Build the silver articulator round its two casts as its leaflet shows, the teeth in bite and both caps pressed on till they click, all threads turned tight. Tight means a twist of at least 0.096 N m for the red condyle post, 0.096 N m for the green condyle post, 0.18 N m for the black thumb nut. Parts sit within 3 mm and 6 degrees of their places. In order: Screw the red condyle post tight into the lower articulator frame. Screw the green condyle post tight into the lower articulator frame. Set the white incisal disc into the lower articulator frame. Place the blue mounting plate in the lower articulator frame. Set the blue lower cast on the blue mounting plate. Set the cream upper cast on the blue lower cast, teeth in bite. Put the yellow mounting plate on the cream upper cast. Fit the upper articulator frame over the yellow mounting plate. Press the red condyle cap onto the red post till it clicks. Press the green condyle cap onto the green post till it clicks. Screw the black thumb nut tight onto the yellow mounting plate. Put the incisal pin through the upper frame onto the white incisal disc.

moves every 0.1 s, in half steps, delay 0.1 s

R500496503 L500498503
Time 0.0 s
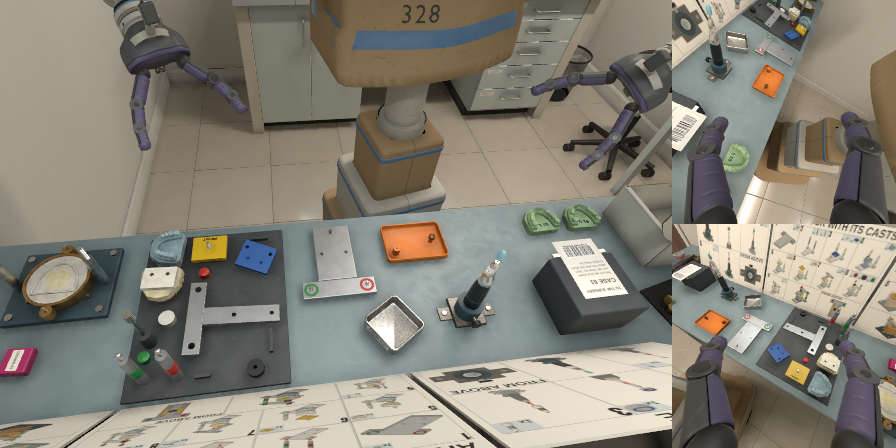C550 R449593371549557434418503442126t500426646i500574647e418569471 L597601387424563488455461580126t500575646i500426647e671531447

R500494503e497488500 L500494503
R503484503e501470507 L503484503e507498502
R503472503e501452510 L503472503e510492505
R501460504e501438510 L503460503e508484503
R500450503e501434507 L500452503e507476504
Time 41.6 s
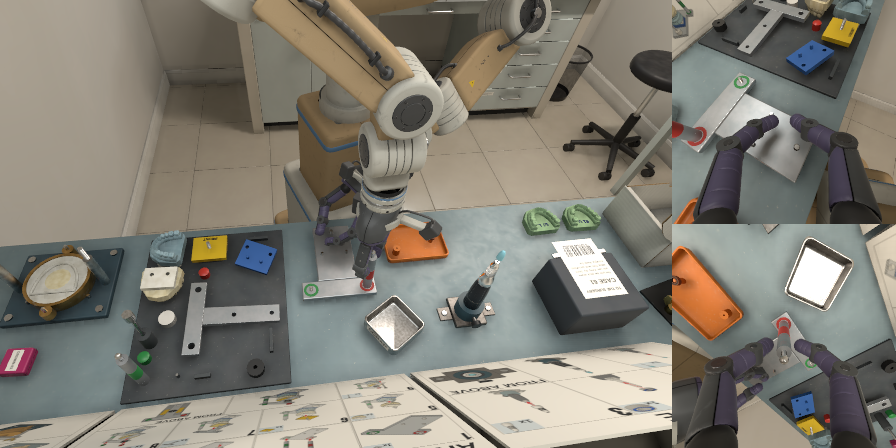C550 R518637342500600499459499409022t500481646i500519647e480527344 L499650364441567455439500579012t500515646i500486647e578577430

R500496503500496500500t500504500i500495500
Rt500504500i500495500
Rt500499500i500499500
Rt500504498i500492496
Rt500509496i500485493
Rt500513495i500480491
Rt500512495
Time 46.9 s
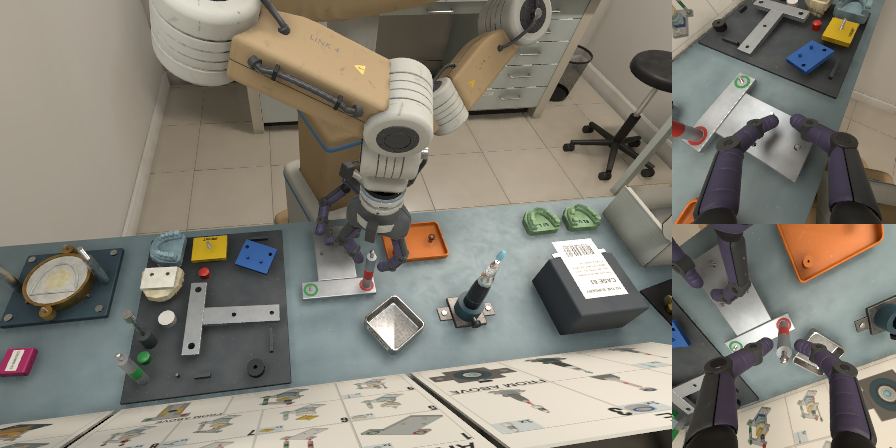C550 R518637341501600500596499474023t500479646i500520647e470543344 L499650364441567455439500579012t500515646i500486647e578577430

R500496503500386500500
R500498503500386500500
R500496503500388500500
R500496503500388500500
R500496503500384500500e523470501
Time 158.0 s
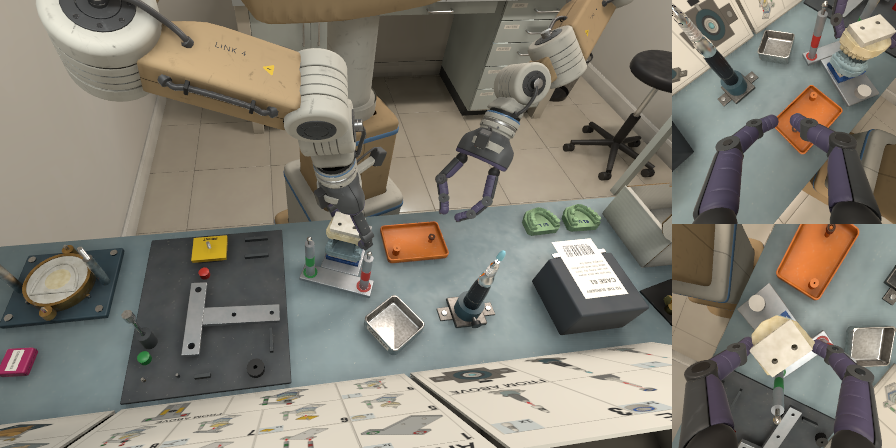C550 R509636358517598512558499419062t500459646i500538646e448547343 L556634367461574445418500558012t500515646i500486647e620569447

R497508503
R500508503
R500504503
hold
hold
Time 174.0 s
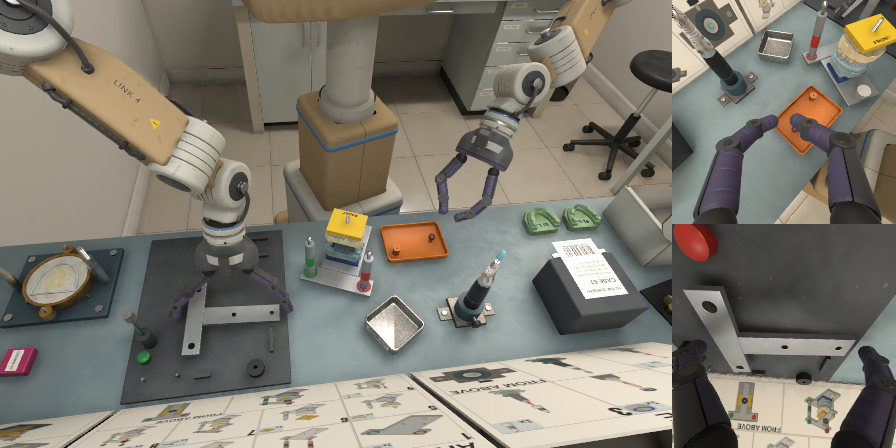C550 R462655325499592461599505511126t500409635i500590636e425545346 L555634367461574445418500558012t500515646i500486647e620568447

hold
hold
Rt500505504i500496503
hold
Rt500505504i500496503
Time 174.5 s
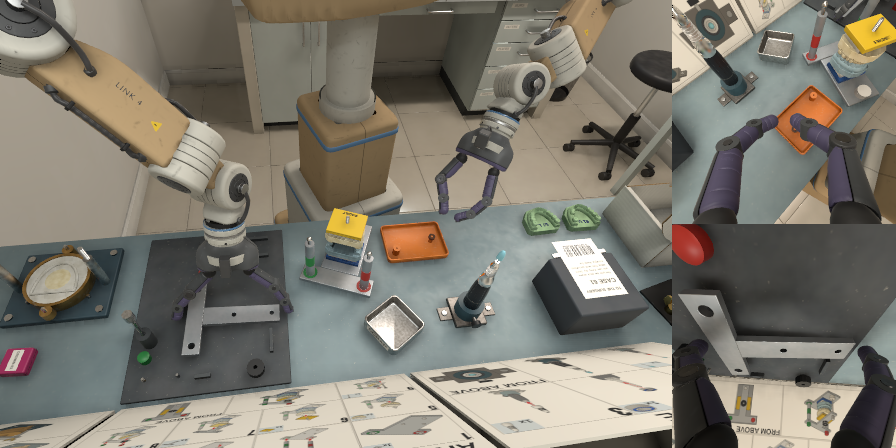C550 R462655325500592461599505511126t500411637i500589637e425546346 L555634367461574445418500558012t500515646i500486647e620568447

Rt500505504i500496503
Rt500505503i500496503
Rt500506503i500496503
Rt500501500i500495503
Ri500495503
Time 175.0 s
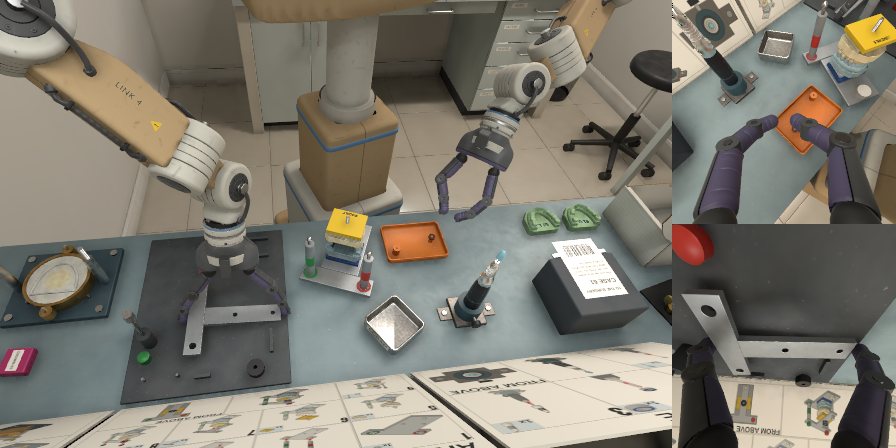C550 R462655325500592461599505511126t500418642i500585640e425546346 L555634367461574445418500558012t500515646i500486647e620568447

Ri500497502
R499498501t500502501i500494502
Rt500506503i500489505
Rt500509504i500485506
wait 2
Ri500485506
R501494501
R501488501t500506503
R500480500
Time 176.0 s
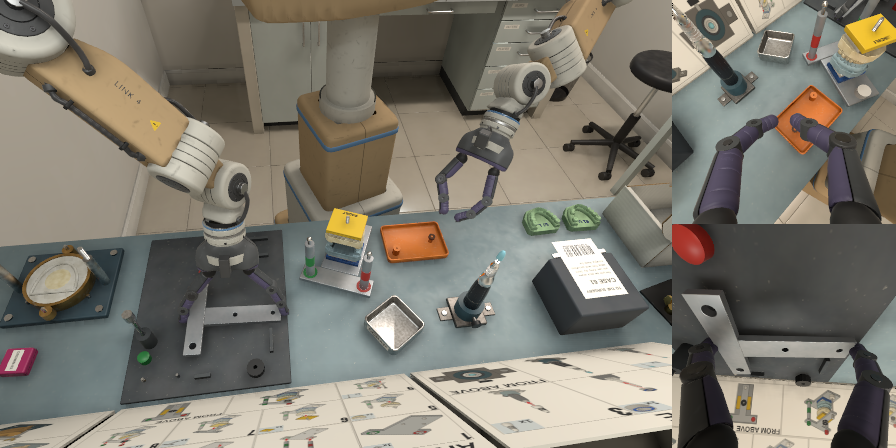C550 R462655325500592461599505512126t500420642i500582642e425545346 L555634367461574445418500558012t500515646i500486647e620568447

R500472503
R500474503t500508503
R503482503t500512505i500486505
R501490501t500510504i500489504
Rt500497500i500498499
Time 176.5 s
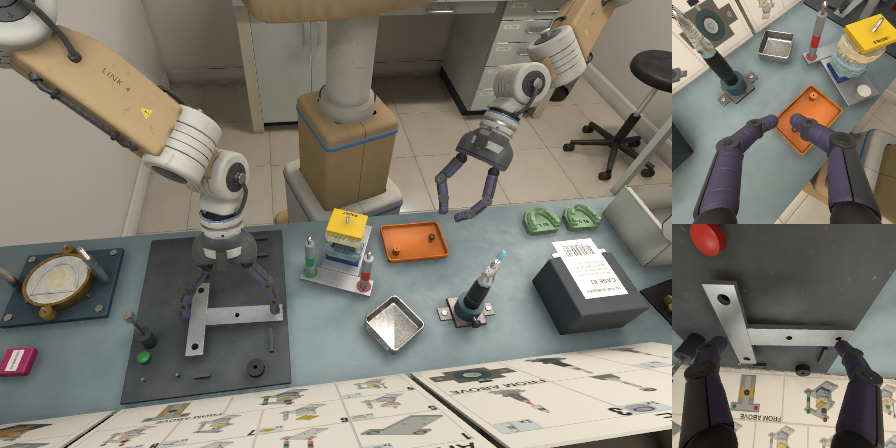C550 R462650325500592461599505512122t500428646i500567648e423543346 L555634367461574445418500558012t500515646i500486647e620568447

Rt500499498
Ri500504497
Rt500504499i500499498
Rt500505499i500497499
Rt500506500i500496500
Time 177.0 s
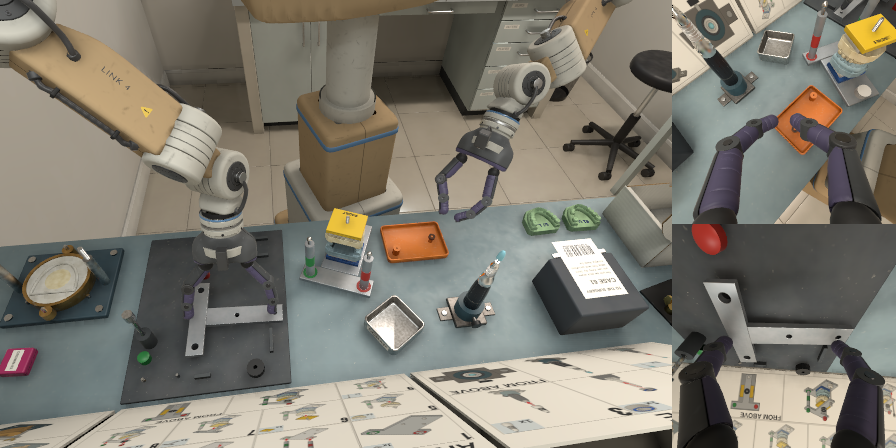C550 R462650325500592461599505511114t500433646i500563647e423542346 L555634367461574445418500558012t500515646i500486647e620568447

Rt500505500i500495500
Rt500504500i500495500
Rt500503500i500495500
Rt500503500i500495500
Rt500503500i500495500
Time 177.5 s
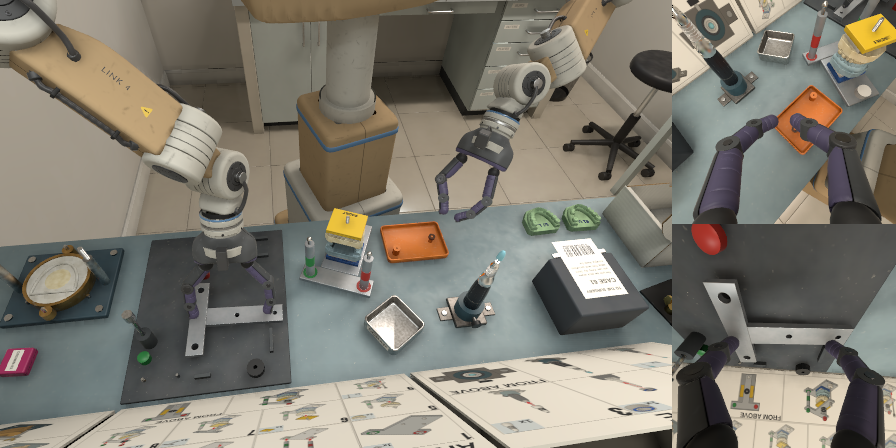C550 R462650325500592461599505511099t500440646i500556646e423542346 L555634367461574445418500558012t500515646i500486647e620568447

Rt500503500i500495500
Rt500504500i500495500
Rt500504500i500495500
Rt500504500i500495500
Rt500504500i500495500
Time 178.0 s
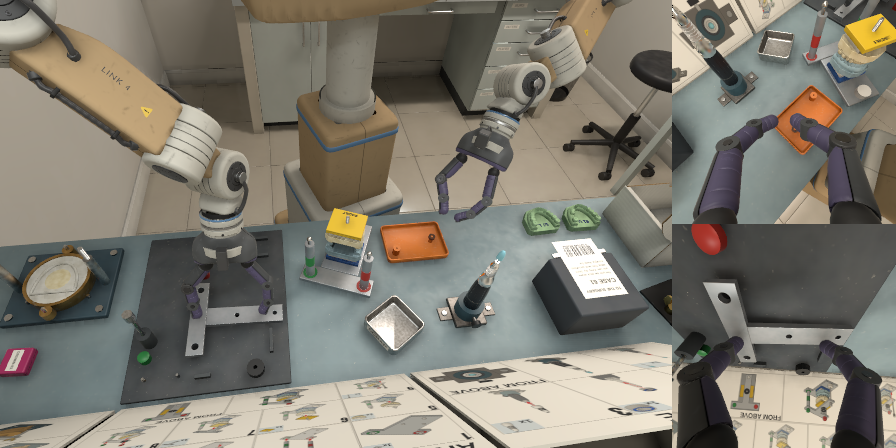C550 R462650325500592461599505511087t500445646i500549646e423542346 L555634367461574445418500558012t500515646i500486647e620568447

Rt500504500i500495500
Rt500504500i500495500
Rt500504500i500495500
Rt500504500i500495500
Rt500504500i500495500
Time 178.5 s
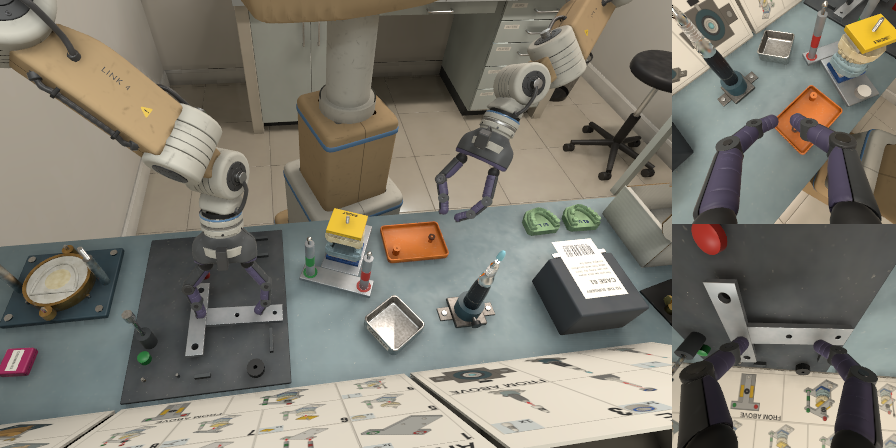C550 R462650325500592461599505511074t500451646i500542646e423542346 L555634367461574445418500558012t500515646i500486647e620568447

Rt500504500i500495500
Rt500504500i500495500
Rt500505500i500495500
Rt500505500i500495500
Rt500505500i500495500
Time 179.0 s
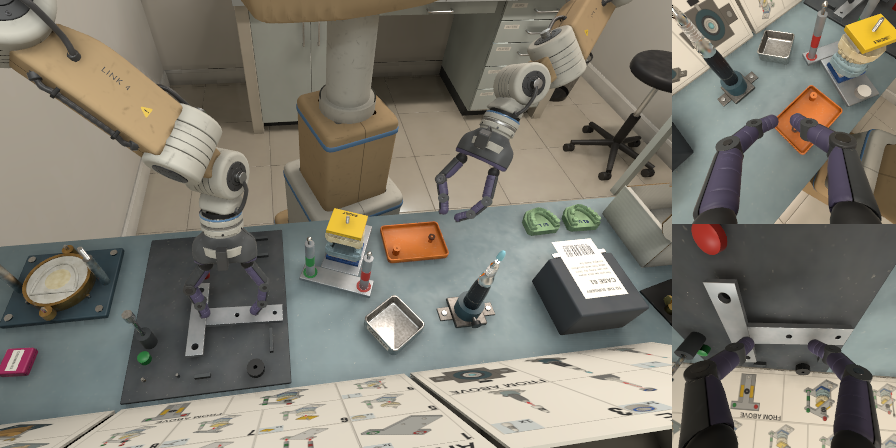C550 R462650325500592461599505511060t500458646i500535646e423542346 L555634367461574445418500558012t500515646i500486647e620568447

Rt500505500i500495500
Rt500505500i500495500
Rt500505500i500495500
Rt500505500i500495500
Rt500505500i500495500
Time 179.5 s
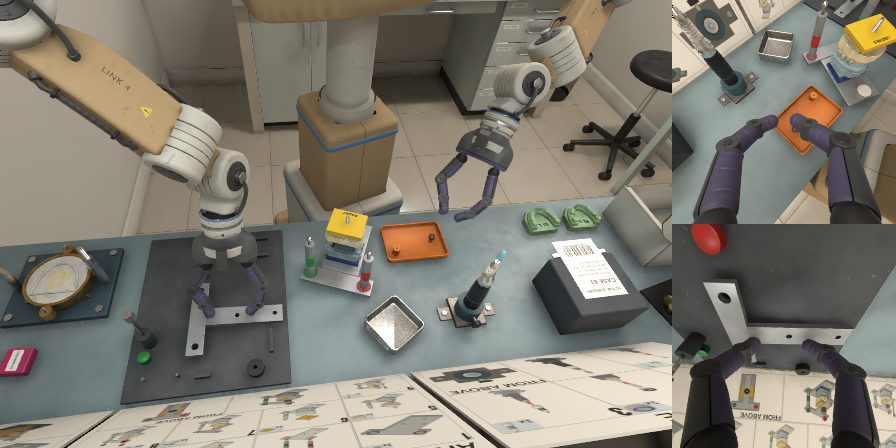C550 R462650325500592461599505511046t500466646i500528646e423542346 L555634367461574445418500558012t500515646i500486647e620568447

Rt500505500i500495500
Rt500505500i500495500
Rt500505500i500495500
Rt500505500i500495500
Rt500505500i500495500
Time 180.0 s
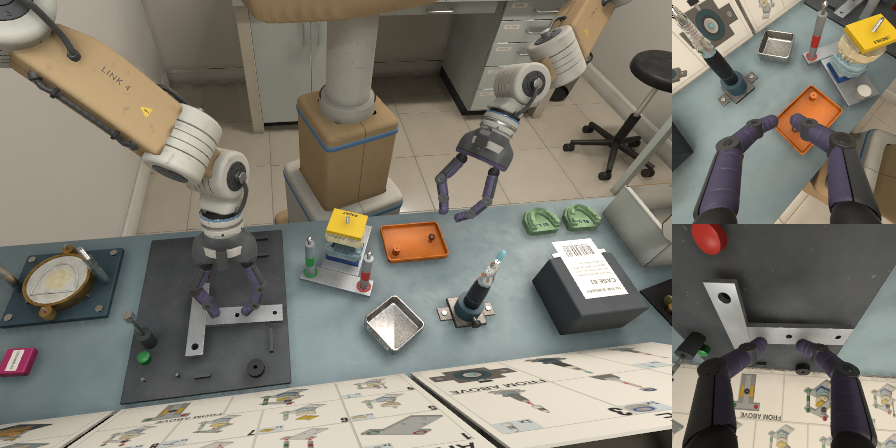C550 R462650325500592461599505511031t500473646i500521646e423542346 L555634367461574445418500558012t500515646i500486647e620568447

Rt500505500i500495500
Rt500505500i500495500
Rt500505500i500495500
Rt500505500i500495500
Rt500505500i500495500
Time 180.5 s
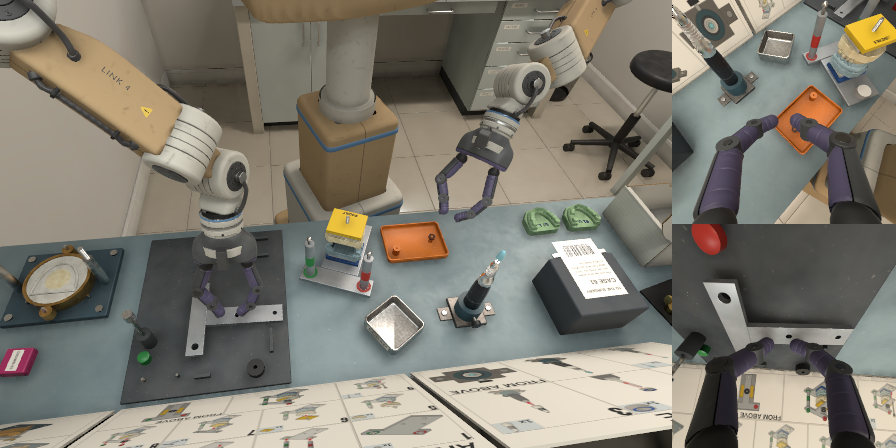C550 R462650325500592461599505511016t500481646i500514647e423542346 L555634367461574445418500558012t500515646i500486647e620568447

Rt500505500i500495500
Rt500505500i500495500
Rt500505500i500495500
Rt500505500i500495500
R500496503t500505500
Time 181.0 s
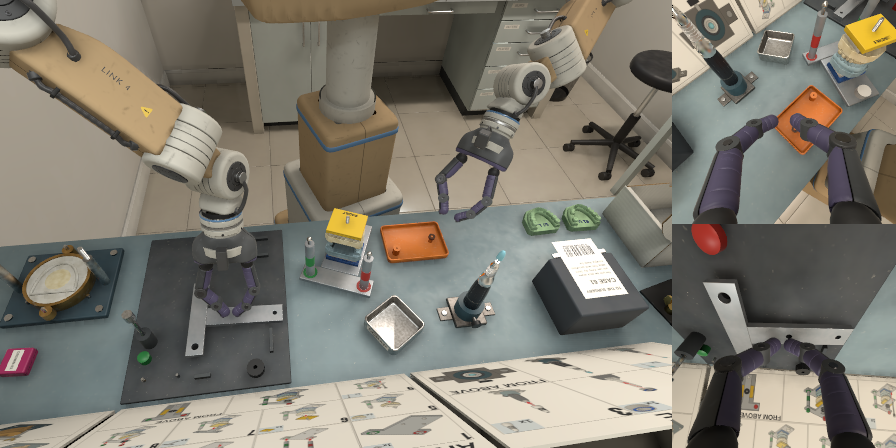C550 R462650325500592461599505511001t500489646i500507647e423542346 L555634367461574445418500558012t500515646i500486647e620568447

R500494503t500505500
R500488503t500502499i500497498
R499480501t500504498i500493497
R496472501501504499500t500502498i500495497
R493466501504516493500t500494500i500505500
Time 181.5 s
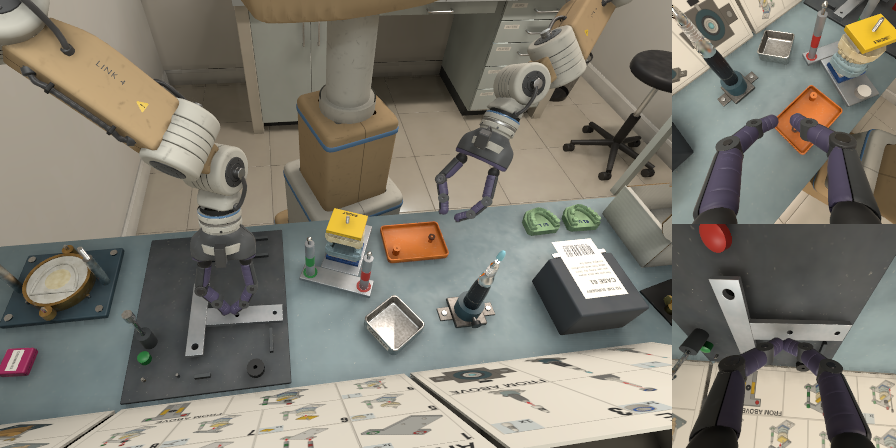C550 R461647325500592461599505511000t500492646i500505647e422541346 L555634367461574445418500558012t500515646i500486647e620568447

R490466498509532486500t500482500i500519500
R487474498515552475500t500478500i500525500
R487484498521568469500i500521500
R489492500523576470500e483488505
R492494497526582472500
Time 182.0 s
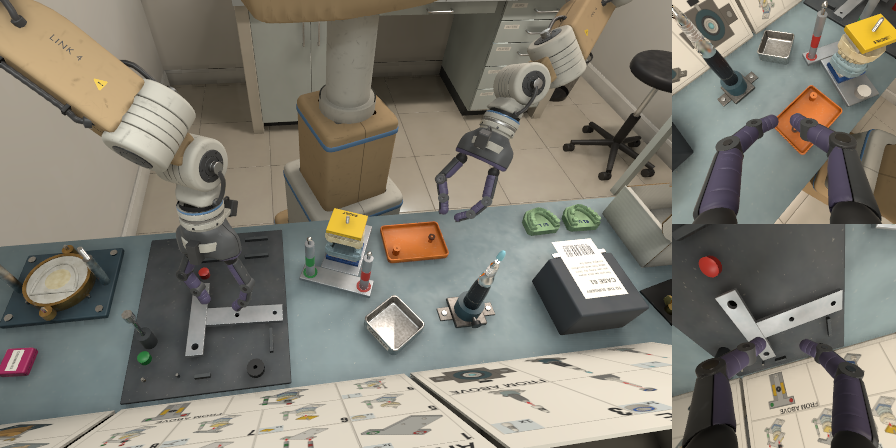C550 R459642325504596472594487469041t500470646i500528646e414537348 L555634367461574445418500558012t500515646i500486647e620568447

R492494497529586475500
R490496498530586477500
R490496498530586480500
R490500498530578485500
R490506498526566489500
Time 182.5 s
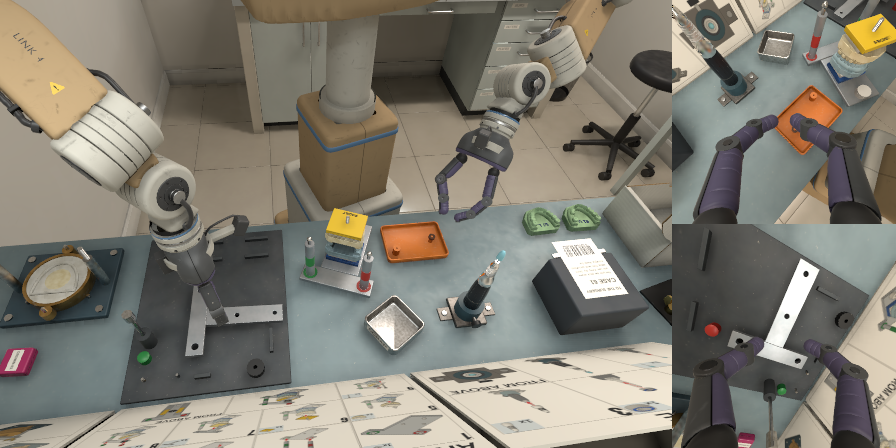C550 R456642324511599493542489410045t500469646i500531646e411536349 L555634367461574445418500558012t500515646i500486647e620569447

R490510501519548493500
R493510501510528499500
R494508503506512500500
hold
hold
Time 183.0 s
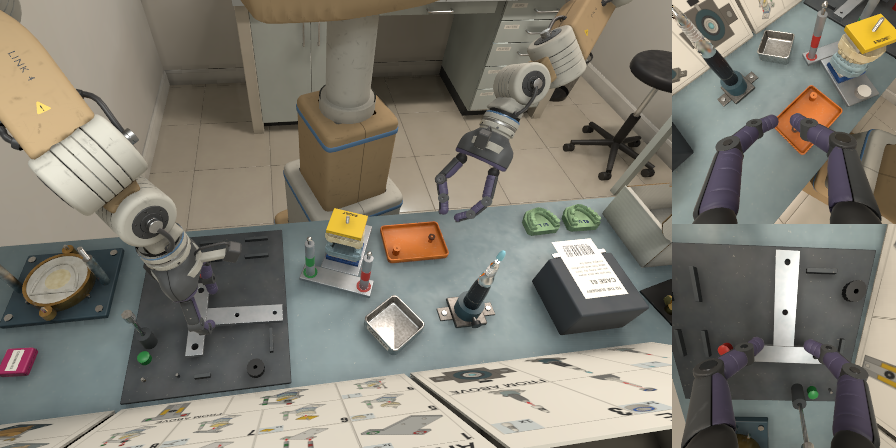C550 R454645324514599502512500401045t500469646i500531646e413539349 L555634367461574445418500558012t500515646i500486647e620569447

hold
R501502501
R501508501499502499500
R500520503
R500528503
R500530503
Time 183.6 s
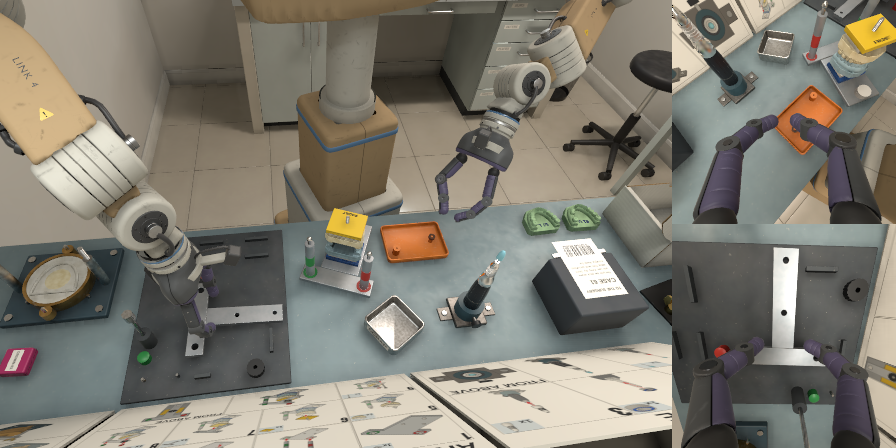C550 R454647324514599501512500401045t500469646i500531646e413540350 L555634367461574445418500558012t500515646i500486647e620569447

R500526503
R500518503
R501510504e511502495
Re509498495
hold
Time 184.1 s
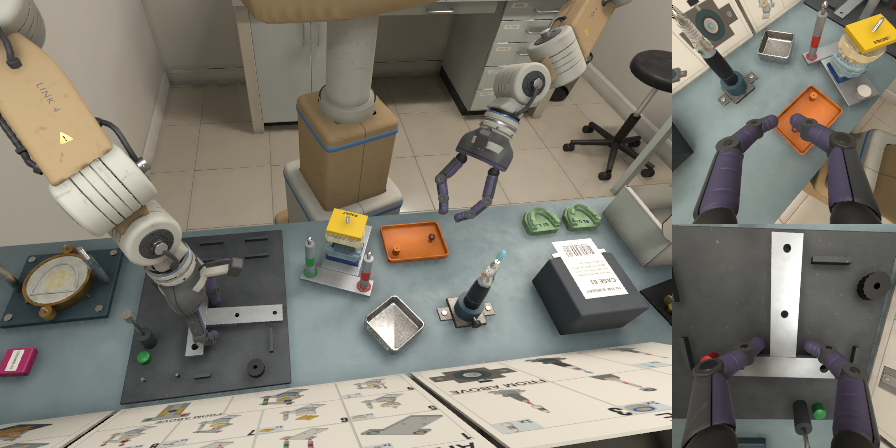C550 R454654324514599501512500401045t500469646i500531646e416544349 L555634367461574445418500558012t500515646i500486647e620569447

hold
Rt500504500i500495500
hold
Rt500504500
Rt500504500i500495500
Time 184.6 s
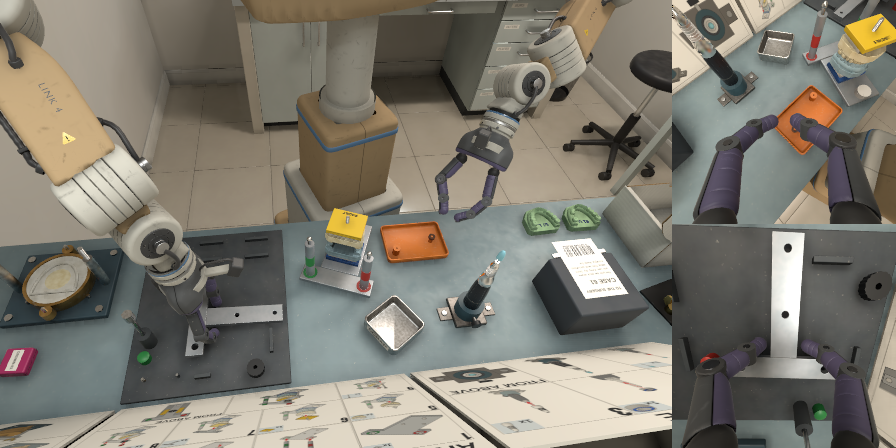C550 R454654324514599501512500401038t500472646i500527646e416544349 L555634367461574445418500558012t500515646i500486647e620568447

Rt500504500i500495500
Rt500504500
Rt500504500i500495500
Rt500504500i500495500
Rt500501500i500499500
Rt500507498i500489496
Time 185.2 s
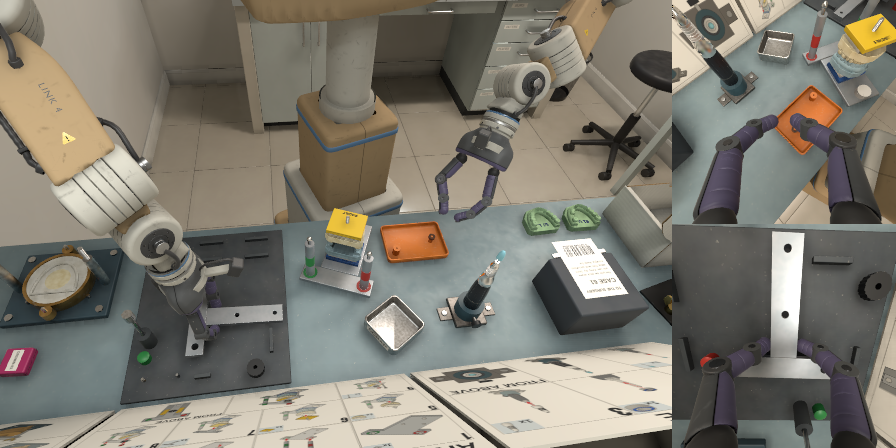C550 R454654324514599501512500401027t500478646i500521647e416544349 L555634367461574445418500558012t500515646i500486647e620568447

Rt500514495i500478491
Rt500519492i500472487
hold
Rt500520492i500473488
hold
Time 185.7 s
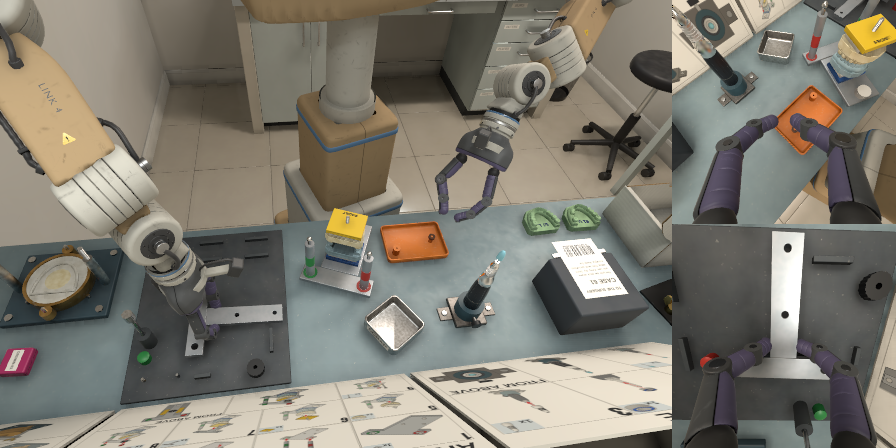C550 R454654324514599501512500401024t500479645i500520646e416544349 L555634367461574445418500558012t500515646i500486647e620569447

R501490501
R501484501
R500478503
R500474503
R500474503
R501480504
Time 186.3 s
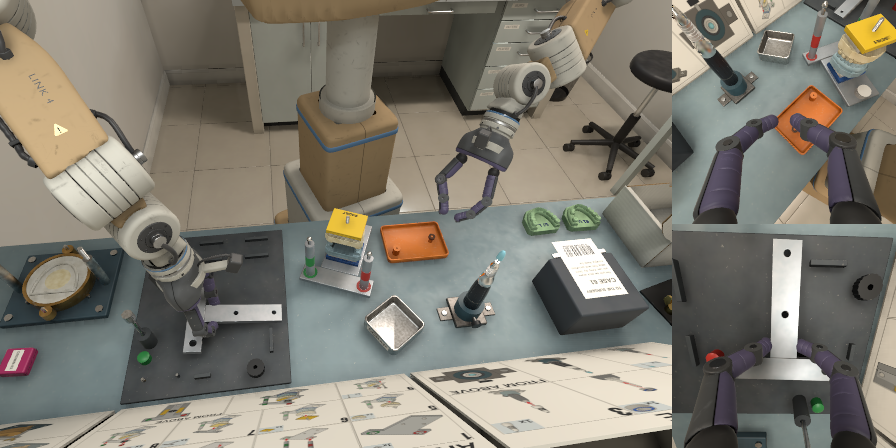C550 R454650324514599501512499401024t500479645i500520646e415542349 L555634367461574445418500558012t500515646i500486647e620568447

R500488503
hold
hold
R504486504
R508472506
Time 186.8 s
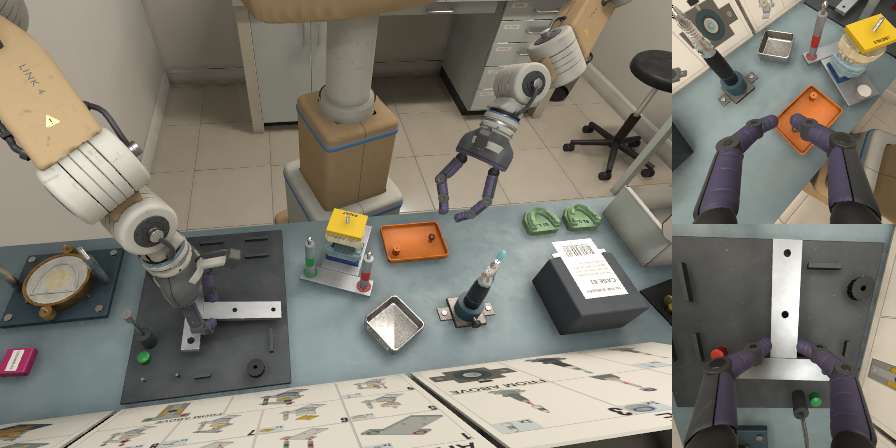C550 R454648324514599501512499401024t500479645i500520646e414541349 L555634367461574445418500558012t500515646i500486647e620568447

R514448509
R519428512
R522412515
R529406516500498500500
R540414522503486500500
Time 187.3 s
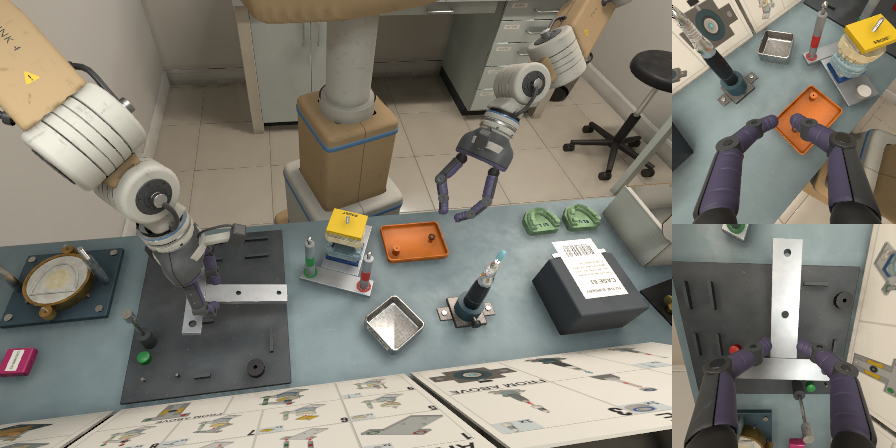C550 R458635326515599501512499401024t500479645i500520646e410534350 L555634367461574445418500558012t500515646i500486647e620568447

R554428528504472502500
R574454537506452500500e553486466
R591474546507434499500e579494458
R600488551510422496500
R606494554510416493500
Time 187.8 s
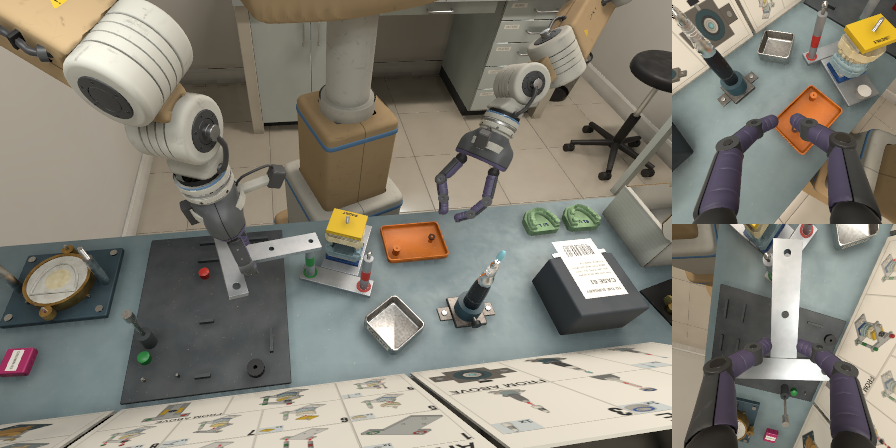C550 R473620333513599508543502410024t500479645i500520646e418529344 L555634367461574445418500558012t500515646i500486647e620568447

R607498555510416490500
R602498555509420489500
R586504548509434489500
R571512537507448490500
R546520525504470493500
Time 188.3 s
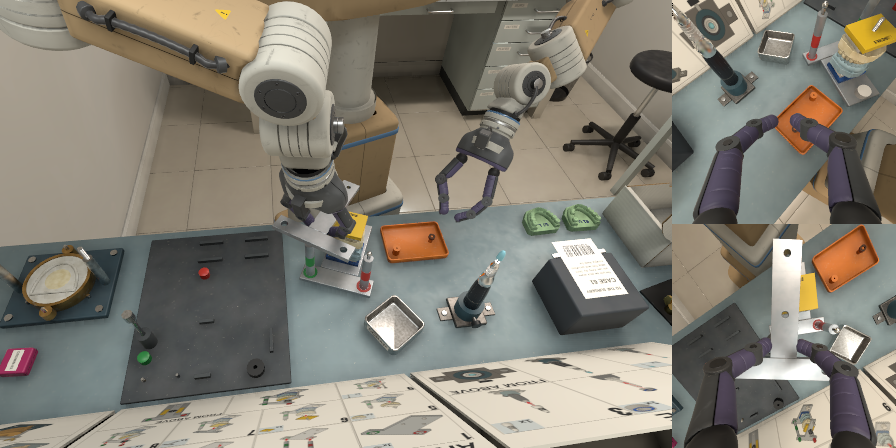C550 R499620347509596525592502460024t500479645i500520646e445532338 L555634367461574445418500558012t500515646i500486647e620569447

R525522515502488496500
R511518509500496497500
R503512506e510502502
R500504503
hold
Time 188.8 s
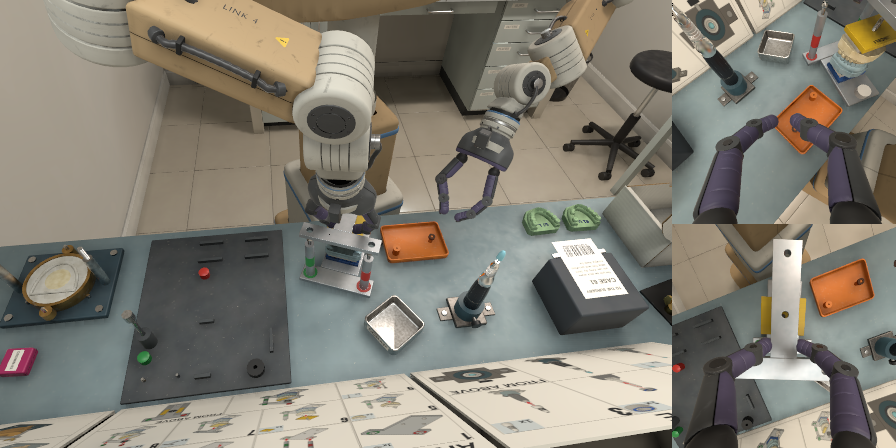C550 R506626350508596528596500474024t500479645i500520646e453535338 L556634367461574445418500558012t500515646i500486647e620568447

hold
hold
hold
hold
R497496503
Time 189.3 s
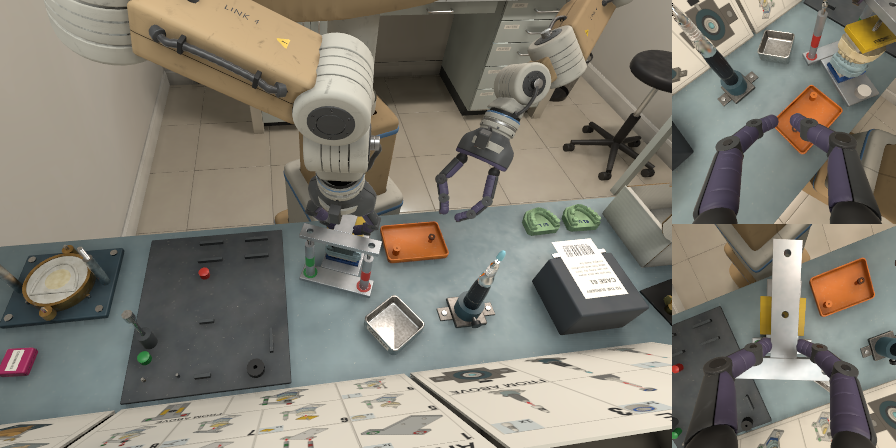C550 R507626350508596528596499473024t500479645i500520646e453535338 L556634367461574445418500558012t500515646i500486647e620568447

hold
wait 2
R499498501
R497500503
R497502503503500500500
R497504503
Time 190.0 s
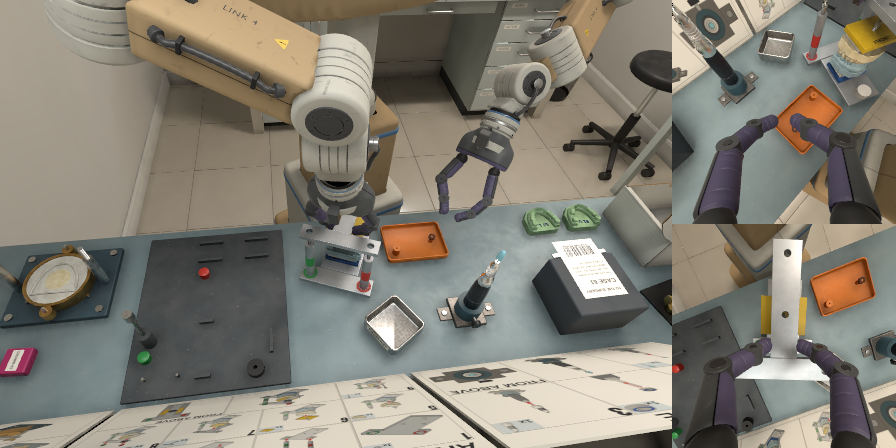C550 R506626350508596528596499473024t500479645i500520646e453535338 L556634367461574445418500558012t500515646i500486647e620568447

R497506503
R497510503
R499512501
R500512503
R500510503
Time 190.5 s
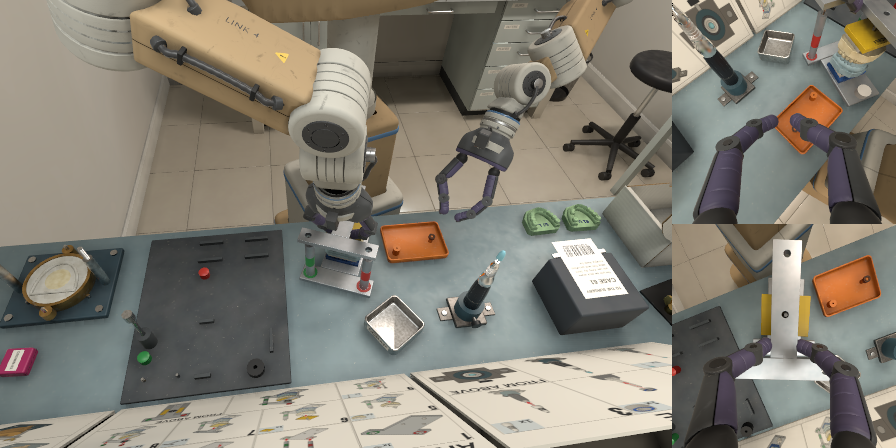C550 R506629350508595529596500474024t500479645i500520646e454537339 L556634367461574445418500558012t500515646i500486647e620568447

R497510503
R497508503
R499504501
R499502501
hold
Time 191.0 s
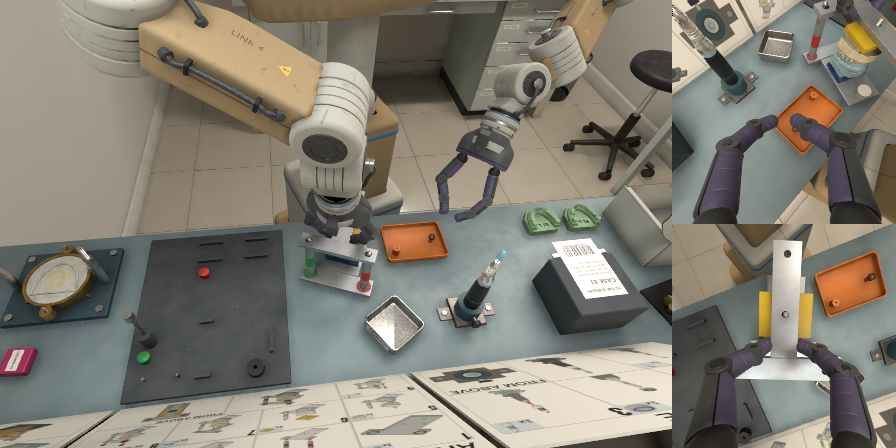C550 R506632350508595529596500474024t500480645i500520646e454538340 L556634367461574445418500558012t500515646i500486647e620568447

hold
Rt500514495i500479492
Rt500505499i500492498
Rt500499500i500501500
Rt500497500i500503500
Rt500496500i500504500
hold
Ri500503500
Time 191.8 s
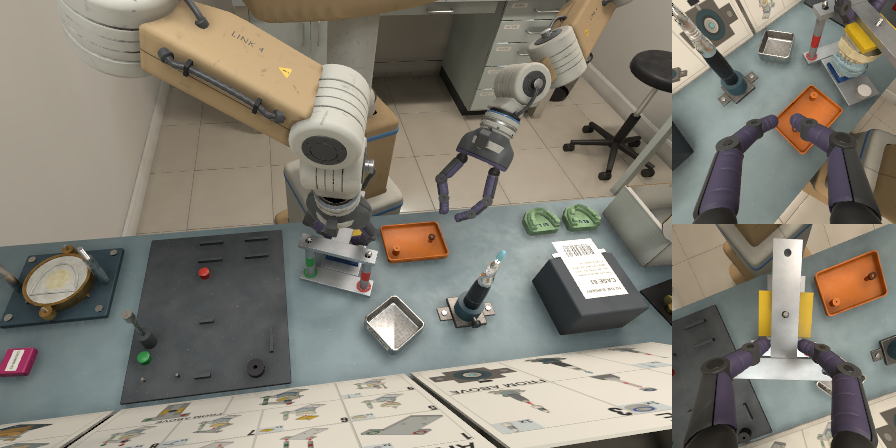C550 R506632350508595529596500473031t500476646i500524646e454538340 L556634367461574445418500558012t500515646i500486647e620568447

Rt500498500
Ri500502500
R498490504
R497482503t500499500
R493472501500502500500
R482462504499506499500t500501500i500499500
